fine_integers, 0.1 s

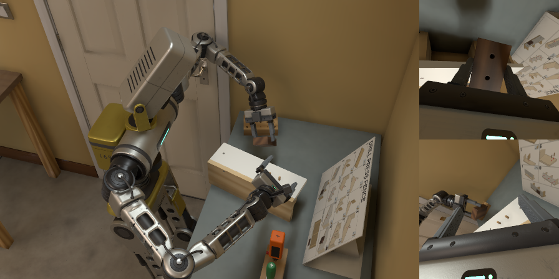R 492 53 269, 22 95 -23, 76 -31 -57, 110. L 389 283 170, 31 -50 -81, 93 -2 37, 59. Base. Camera 598 -909 1445, -24 65 -73, 96 29 -5
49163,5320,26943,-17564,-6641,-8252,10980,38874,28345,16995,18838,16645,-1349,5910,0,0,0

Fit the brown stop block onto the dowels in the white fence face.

50242,8366,26736,-17040,-5341,-8639,10980,40715,26350,18274,17927,15379,-1980,4912,0,4,3
